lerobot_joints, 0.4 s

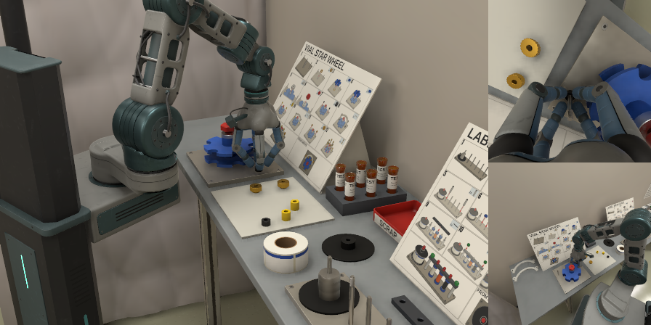R joints 102 -100 13 121 0 46 -49, 352 -174 40, 1 0 -100, 69 73 1, 21, tips 0 -20 157, 20 0 157, 0 20 157, -20 0 157. Torso joints 574. Base. Camera -757 -1177 687, 66 63 -40, 68 -73 -4
{"j1.pos": 102.1, "j2.pos": -100.1, "j3.pos": 12.8, "j4.pos": 121.0, "j5.pos": 0.1, "j6.pos": 45.5, "j7.pos": -48.8, "grip.pos": 13, "thumb_x.pos": 0.0, "thumb_y.pos": -20.0, "thumb_z.pos": 157.0, "index_x.pos": 20.1, "index_y.pos": 0.0, "index_z.pos": 156.9, "middle_x.pos": 0.0, "middle_y.pos": 19.8, "middle_z.pos": 156.6, "ring_x.pos": -19.8, "ring_y.pos": 0.0, "ring_z.pos": 156.9, "t1.pos": 574.4, "forward.pos": 0.0, "left.pos": 0.0, "turn_left.pos": 0.0}

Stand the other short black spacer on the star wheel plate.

{"j1.pos": 105.8, "j2.pos": -93.1, "j3.pos": 10.9, "j4.pos": 120.3, "j5.pos": -0.4, "j6.pos": 48.5, "j7.pos": -50.5, "grip.pos": 15, "thumb_x.pos": 0.0, "thumb_y.pos": -22.0, "thumb_z.pos": 157.0, "index_x.pos": 22.1, "index_y.pos": 0.0, "index_z.pos": 156.8, "middle_x.pos": 0.0, "middle_y.pos": 21.8, "middle_z.pos": 156.6, "ring_x.pos": -21.8, "ring_y.pos": 0.0, "ring_z.pos": 156.9, "t1.pos": 574.4, "forward.pos": 0.0, "left.pos": 0.0, "turn_left.pos": 0.0}
